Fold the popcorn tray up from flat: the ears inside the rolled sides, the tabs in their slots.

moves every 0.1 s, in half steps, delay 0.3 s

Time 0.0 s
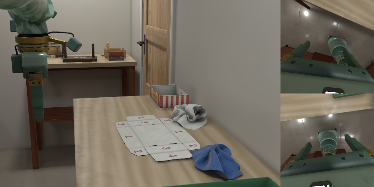C514 R444555432500600501529500404110e448489361 L410542525500600500529500404110e344470549

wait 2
B502502500
B505505500
B508508499
R501500503 L501500503 B510510499
B513511499
B515513499
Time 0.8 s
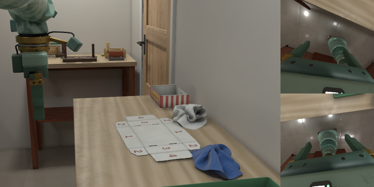C514 R445555433500600501529501404110e448489362 L410542526500600500529500404110e344470550

B517516499
B519518499
B521519498
B522521498
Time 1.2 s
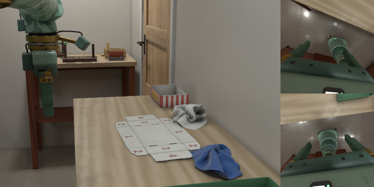C514 R448555439500600501529501404110e452489367 L414542532500600500529500404110e348470556

B524523498
B526524498
B527525498
B527526498
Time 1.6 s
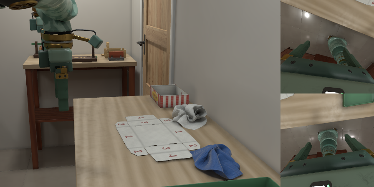C514 R455555449500600501528500404110e457489377 L421542542500600500528500404110e355470566

B529527498
B529527498
L500500500 B530527498
B530527498
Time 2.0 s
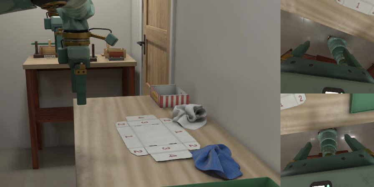C514 R463555462500600501528500404110e465489390 L429542555500600500528500404110e363470580

B530528498
B529528498
B529527498
B528526498
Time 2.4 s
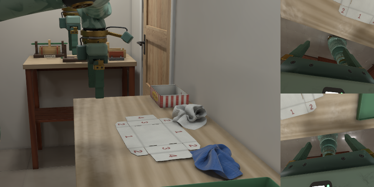C514 R472555476500600501527500404110e473489405 L439542570500600500527500404110e373470595

B527525497
B526524498
B525523498
B523522498
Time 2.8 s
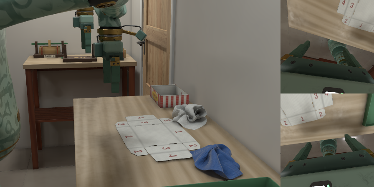C514 R480555490500600500527500404110e482489419 L448542584500600500527500404110e383470609

B522521498
B520519499
B518517499
B516515499
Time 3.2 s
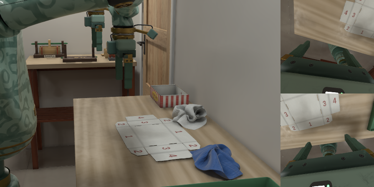C514 R488555502500600500526500403110e489489430 L457542596500600499526500403110e391470622

B514513499
B511510499
B509508499
B506506499
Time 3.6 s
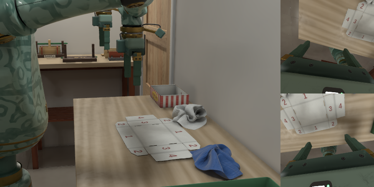C514 R494555511500600500526500403110e494489439 L463542605500600500526500403110e398470631

B504504500
hold
hold
hold
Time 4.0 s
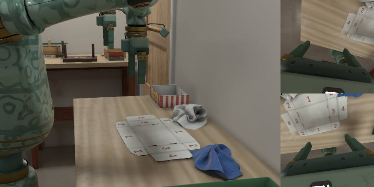C514 R497555515500600500525500403110e497489444 L466542610500600499525500403110e401470636

hold
L499498506
L496498519499500497500
L493496533500502496500
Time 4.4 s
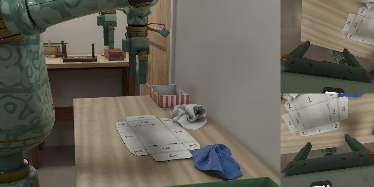C514 R497555516500600501525500403110e498489444 L466542610500600500526500403110e401470636

L489496549500502491500e460522514
L485500563499502490500e447528516
L481504570499506490500e440546521
L477514572497508489500e439564523
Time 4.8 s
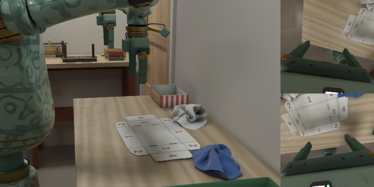C514 R497555516500600501525500403110e498489444 L466542614502600499525499403110e398472638

L477526570495512488500e440578521
L478542559495518488500e451592518
L487556543493524487500e463604513
L501570523492532486500e483618509
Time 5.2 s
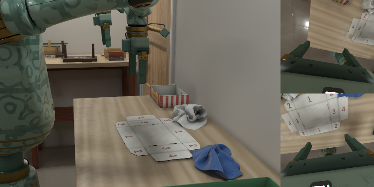C514 R497555516500600501525501403110e498489444 L462543628510599497521495402110e386482642

L519580499491540488500e505632503
L541584473489544487500e528628495
L566584445488548484500e558622487
L584578421487550483500e579612478
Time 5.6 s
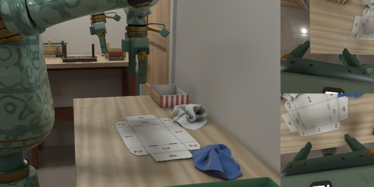C514 R497555516500600501525500403110e498489444 L460554638519598489502488401110e377505645

L595568397486550485500e597600467
L602554381488552484500e609580461
L603538370492556482500e616560453
L597524364496556482500e616542449
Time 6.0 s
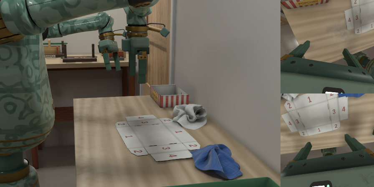C514 R497555516500600500525500403110e498489444 L473572628522593472467480408110e389531643

L589508364501554482500e614524445
L576498370504552484500e605510444
L563492384507548483500e592498447
L551488398509542484500e579492450
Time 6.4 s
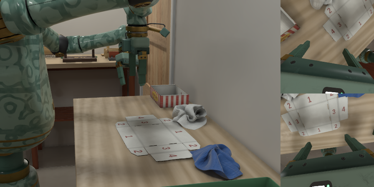C514 R497555516500600500525500403110e498489444 L494581601518589458431481430110e413544633

L538486416510536487500e563488458
L528488435508528491500e549488466
L518490455507520492500e533490475
L510494474503510495500e517494487
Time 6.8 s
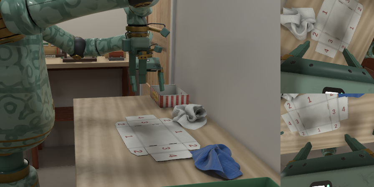C514 R497555516500600500525500403110e498489444 L508580576512589457409493460110e434545621

L504496489
L499498497
L498498499500500500500
hold
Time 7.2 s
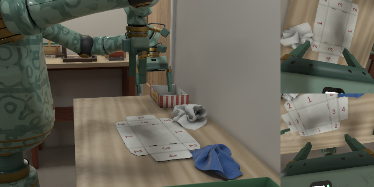C514 R497555516500600501525500403110e498489444 L513578565511591459403500474110e442542615

hold
R497500501
R490502506502502504500
R481502512507504508500e501506498
R473504519510508515500e501508498
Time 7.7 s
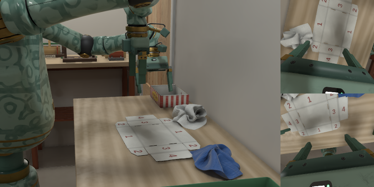C514 R497555516500600501525500403110e498489444 L513578565511591459403500475110e442542615

R463504525514510520500e503508495
R452502532518514524500e503516495
R443498539522518531500e503518495
R437494547522524538500e504522498
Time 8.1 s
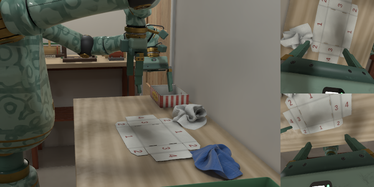C514 R494555518494600505522506403110e498490444 L513578565511591459403500475110e442542615

R433486554525530544500e504528493
R430474559526534551500e504532493
R431460565525540558500e503530490
R437448567524546564500e502534492
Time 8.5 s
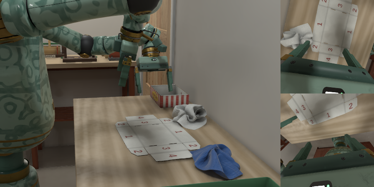C514 R482555526475594521506523403110e498493444 L513578565511591459403500475110e442542615

R449438570522550570500e502538492
R465426570519556580500e501540489
R487420568513562586500e500542488
R511420566509566590500e498544487
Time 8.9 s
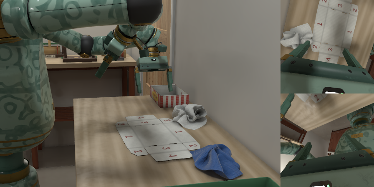C514 R468548540450573547467534412110e499500442 L513578565511591459403500474110e442542615

R538428558506566595500e497546489
R564440550500568601500
R586462539494570604500 L500500500
R600486527490572607500
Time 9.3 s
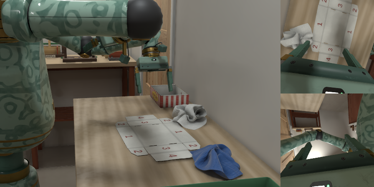C514 R465532555446533577419506441110e499507441 L513578565511591459403500474110e442542615

R608514513487570605500
R609540498481570602500e493532487
R605564481476570599500e493528489
R589584465473566593500e494520490
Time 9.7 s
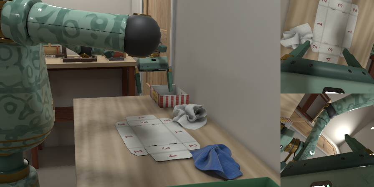C514 R482523563478505597422439486110e498516438 L513578565511591459403500475110e442542615

R571596453470564586500e495514493
R552604440465562579500e497510494
R533602429462560571500e498504495
R515598421461556565500e499500497
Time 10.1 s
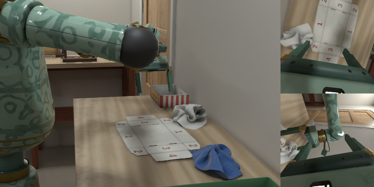C514 R504536560519520596485404523110e497521436 L513578565511591459403500474110e442542615

R497590416459550560500e499498497
R482580414459544553500e501496498
R471566413458540545500e501496498
R468554415459534539500e500498500
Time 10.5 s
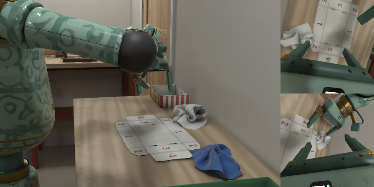C514 R512557546535558573549422538110e496523434 L513578565511591459403500475110e442542615

R464542418460530535500e500498500
R463532424463526529500e501498503
R465522432467520525500e500496500
R469516441470516520500e502494501
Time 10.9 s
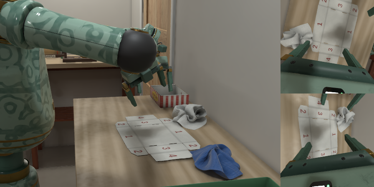C514 R507572528527587542583457536110e496523433 L513578565511591459403500475110e442542615

R472510448474512517500e501498503
R475506456478510515500e500502500
R480502466482506511500
R486500476487504507500e501498503
